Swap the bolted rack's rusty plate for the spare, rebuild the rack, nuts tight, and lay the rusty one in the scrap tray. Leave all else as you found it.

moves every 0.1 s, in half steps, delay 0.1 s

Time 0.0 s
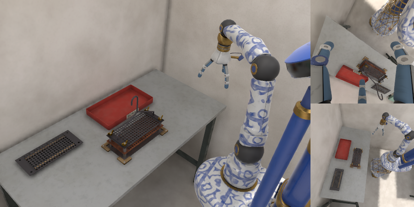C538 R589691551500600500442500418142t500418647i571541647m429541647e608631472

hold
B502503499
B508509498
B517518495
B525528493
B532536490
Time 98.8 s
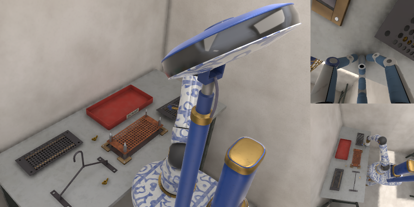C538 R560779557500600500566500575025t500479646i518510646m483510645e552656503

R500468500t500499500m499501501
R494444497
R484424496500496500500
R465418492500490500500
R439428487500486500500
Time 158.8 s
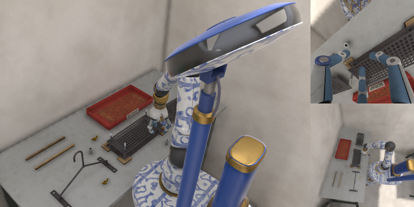C538 R522759525499600500405499532047t500460647i523513647m476514647e542635476

R533524490500546498500t500513500
R537528492500546500500t500504499i495497498m505497498
R539530494500544500500t500512495i484491492m517490492
R540528498500540498500t500504500i501500500m501500500
R534524502500530498500t500508498i493496497m507496497
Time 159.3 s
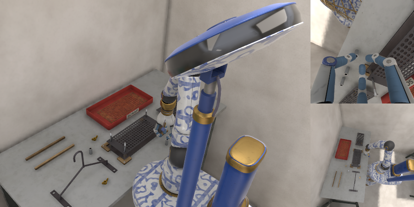C538 R532767523499600500427500568018t500477644i512507643m487507643e543636478

R522514502500516500500t500497502i508505504m492505504
R508504501500506500500t500498501
hold
hold
Rm499500500
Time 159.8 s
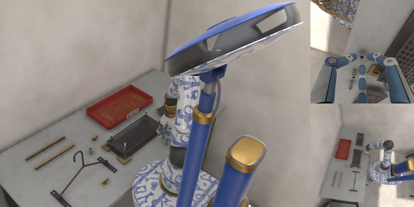C538 R536769524500600500435500576030t500477646i520512647m480512647e544638481

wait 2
R500522500
R502544498t500502500i497498500m503499500
R502550500t500504500i496498500m504498500
R500540500t500504501
R500522500t500503499i496497498m504497498
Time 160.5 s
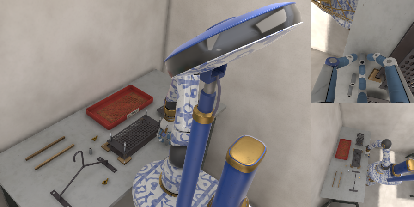C538 R536776524500600500435500576026t500478646i518511647m482510647e543641487

Rt500502500i499499500m501499500
hold
Rt500502501i499499501m501500501
R500500500t500505500i496498500m504498500
Rt500502499i497498499m503498499
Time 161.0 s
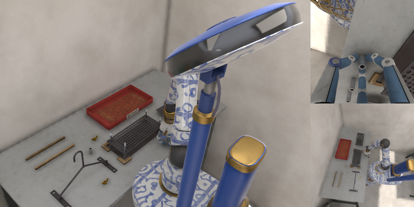C538 R536779524500600500435500576019t500483647i515509647m485509647e543643490

Rt500506497i492496496m508496496
Rt500501499i498499499m502499499
Rt500504499i495497498m505497498
Rt500507498i491495496m509495496
Rt500509496i489494494m510494494
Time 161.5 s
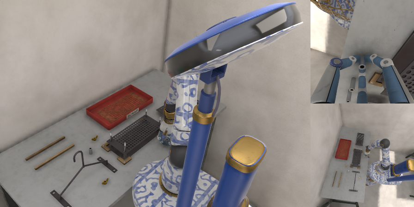C538 R536779524500600500435500576012t500486646i512507646m488507646e543643490

Rm510495495
R500496500
R498478498t500507497i490493494
R490458495
R467442484
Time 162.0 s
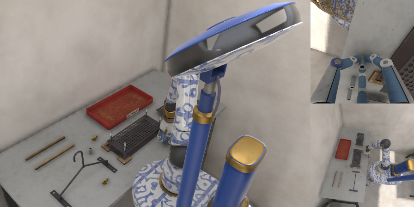C538 R536776523500600500435500576011t500487646i512507646m489507646e543642488

R441438473
R420442461
R412452456
R408458456
R404462455
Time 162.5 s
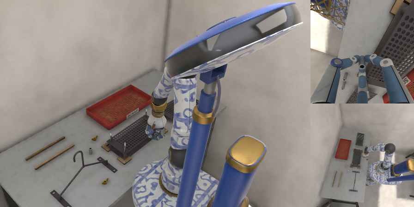C538 R518762515500600501435500576011t500486646i512507646m489507646e537634472

R402464455
R402466453
R404466455
R408468458
R425474466
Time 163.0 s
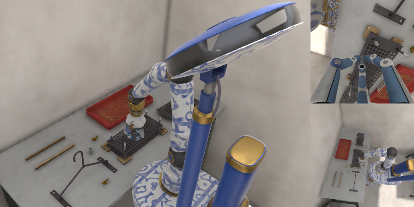C538 R493752503501600501435500576011t500486646i512507646m489507646e532631462

R444482474
R469490485
hold
hold
R500500502
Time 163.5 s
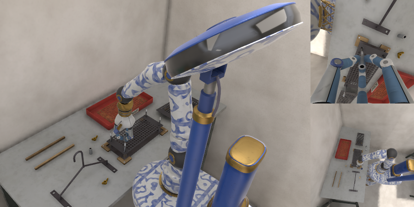C538 R483749498500600500435500576011t500486646i512507646m489507646e529631460

hold
hold
hold
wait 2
R502510500e503502512
R504520500
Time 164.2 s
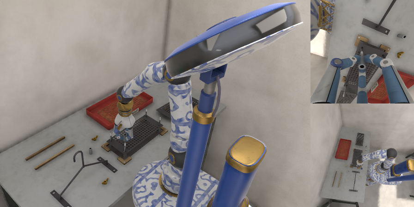C538 R483749498500600500435500576011t500486646i512507646m489507646e529631461

R502520500t500508496i490494495m508495496
R500516500
R500512500
R500512500
R500518498
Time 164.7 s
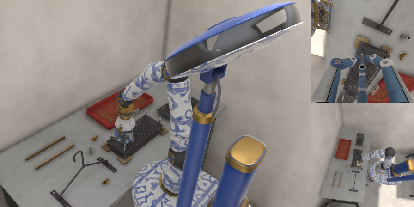C538 R483754498500600500435500576011t500487646i512507646m488506646e528633464

R500524498
R500534500
R500542500
R500542500
R500540500
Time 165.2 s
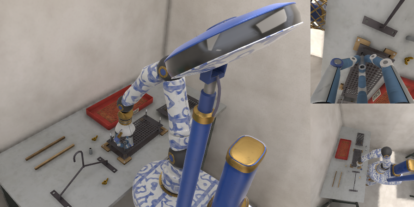C538 R483763498500600500435500576011t500487646i512507646m488506646e525635470

R502530500
R502518500
R500506500
hold
hold
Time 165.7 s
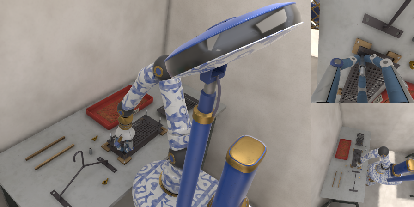C538 R483768498500600500435500576011t500487646i512507646m488506646e521638474

hold
Rt500504498i495497497m505498497
Rt500499500i499500500m501500500
Ri501500500m499500500
Rt500499500i501501500m498501500
Rt500498500i502501500m498501500
Rt500497500i502501500m498502500
Rt500493500i506503500m494504500
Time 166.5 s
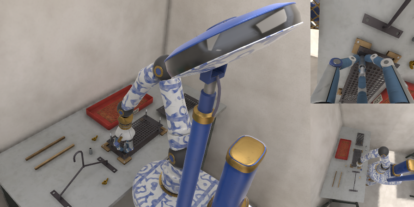C538 R483768498500600500435500576015t500484646i513508647m486508646e521638474

hold
hold
hold
R500490500i501501500
R500470500
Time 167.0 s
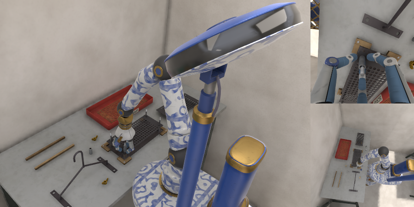C538 R483768498500600500435500576029t500477646i519511647m481511646e521638474

R500446500
R500422500
R482422502
R453444505
R425480508
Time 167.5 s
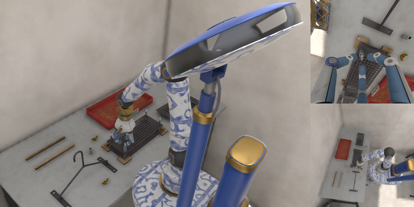C538 R482753498500600500435499576029t500477646i520512647m480511646e528633465

R407512508
R401534507
R398546509
R403554508
R407560508
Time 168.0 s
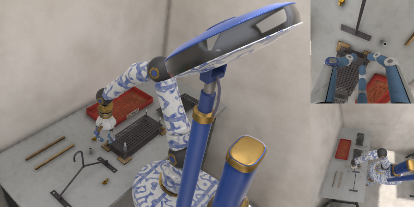C538 R459756500501600500435501576029t500477646i520512647m480511646e514640475

R421556508
R439546505
R464530502
R486514500
hold
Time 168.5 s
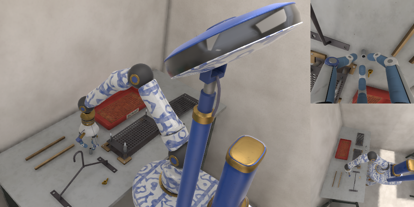C538 R440769501501600499435501576029t500477646i520512647m480511646e498653482

hold
R500500500
hold
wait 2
R500522500
R500544502t500502500i498498500m502499500
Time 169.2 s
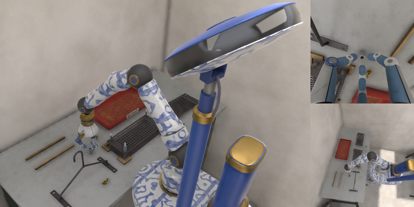C538 R440769501500600500435500576029t500477646i520512647m480511646e498653482

R500550502t500501500i498499499
R502540500t500504499i494496498m506497498
R502522498t500503500i498499500m502498500
Rt500502499i497498499m502498499
R500500500t500500501i500500501m499500501
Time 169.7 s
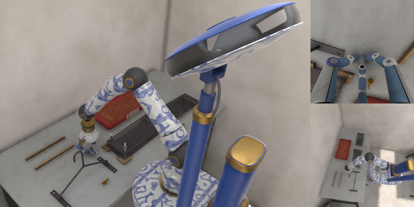C538 R440779501500600500435500576021t500481646i516509645m484509645e494658484

Rt500501500i499499500m501500500
Rt500504499i495497498m505497498
Rt500503501i497499501m503499501
Rt500503501i498499501m502499501
Rt500503501m502499501
Rt500503498i496498498m504498498
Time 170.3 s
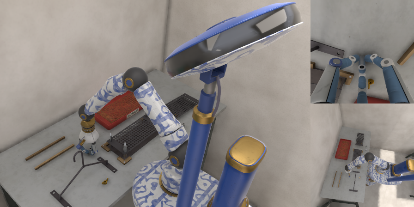C538 R440779501500600500435500576015t500484647i513508646m486508646e494658484

Rt500505497i492495496m508496496
Rt500507496i489493494m510494494
hold
Ri491495495
Rt500507497m508495496
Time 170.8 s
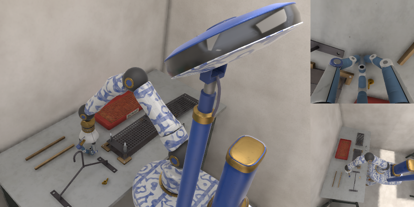C538 R440779501500600500435500576011t500486646i511506646m489507645e494658484

hold
hold
R500480500
R504456502
R517432508e541462494
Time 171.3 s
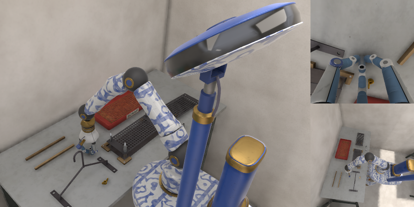C538 R440778501500600500435500576011t500486646i511507646m488506646e494657484

R533418516
R549414527
R561420533
R571432536
R574444538
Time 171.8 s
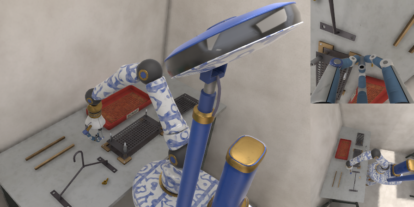C538 R449758506499600500434500576011t500486646i511507646m488506646e508645481

R565462533i492494495
R550478525
R527490515
hold
hold
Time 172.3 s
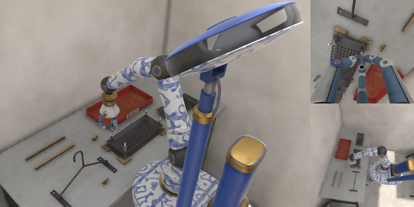C538 R464749514499600500435500576011t500486646i511506646m488506646e519639477

R500500500
hold
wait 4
R500510500
R500522500
R500522500
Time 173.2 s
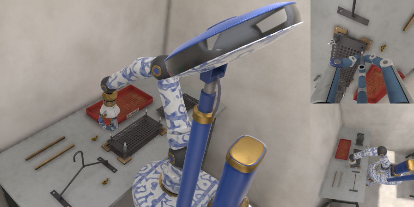C538 R464750514500600500435500576011t500486646i511506646m488506646e519640478

R500516502
R500512500
R500514500
R500518500
R500524500
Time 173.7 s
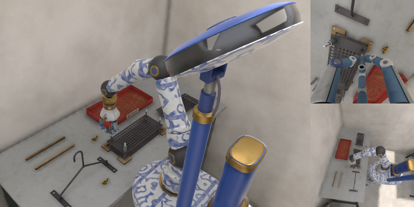C538 R464755514500600500435500576011t500486646i511506646m488506646e517641480

R500532500
R500540500
R500544500
R500540500
R502528500
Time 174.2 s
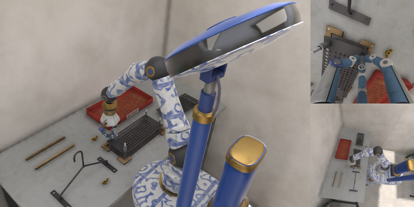C538 R464764514500600500435500576011t500486646i511506646m488506646e514645484

R502516500
R500506500
hold
hold
R500500500t500506497i494495496m506496497
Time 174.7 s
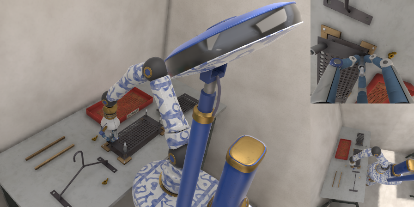C538 R464768514500600500435500576011t500486646i511506646m488506646e512647486

Rt500502499i498498499m502499499
Rt500499500i501500500m499500500
Rt500499500i501501500m499501500
Rt500498500i501501500m498501500
Rt500498500i502501500m498501500
Rt500494500i506503500m495503500
Ri506504500m495503500
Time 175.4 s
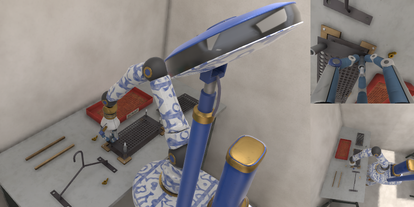C538 R464768514500600500435500576016t500483646i513508646m486508646e512647486

hold
Ri503502501m497502501
R500496500
R500480500t500499500
R500460500
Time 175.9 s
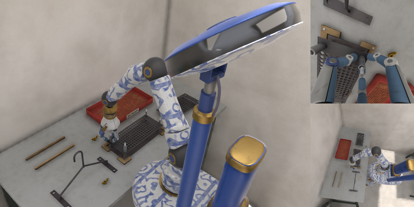C538 R464768514500600500435500576029t500478646i520511647m481511646e512647485

R500434500
R508420503
R533428510
R560446519
R586470527
